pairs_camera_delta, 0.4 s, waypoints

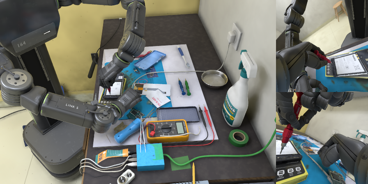R -18 15 951, 29 2 96, 61 -77 -17, 0, tips 18 36 68, 15 37 103, 5 36 63, -8 34 55, -18 32 50. L -113 -28 925, 1 68 73, 95 -25 21, 4, tips 15 -31 104, 20 -51 106, 5 -45 103, -9 -36 47, -19 -35 43. Camera 707, -5 -72 -69

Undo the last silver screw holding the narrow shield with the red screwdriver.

R: position x=+0 y=-1 z=+1 rotation rx=+0.0 ry=+0.0 rz=-0.1 thumb thumb_x=+0 thumb_y=+1 thumb_z=+0 index index_x=-1 index_y=+2 index_z=+1 middle middle_x=+0 middle_y=+0 middle_z=+0 ring ring_x=+0 ring_y=+0 ring_z=+0 | L: position x=-2 y=+3 z=+0 rotation rx=+0.9 ry=+13.8 rz=+13.5 grip=-4 thumb thumb_x=+1 thumb_y=-11 thumb_z=-4 index index_x=-2 index_y=+12 index_z=-4 middle middle_x=+0 middle_y=-2 middle_z=+1 ring ring_x=+0 ring_y=+0 ring_z=+0 little little_x=+0 little_y=+0 little_z=+0
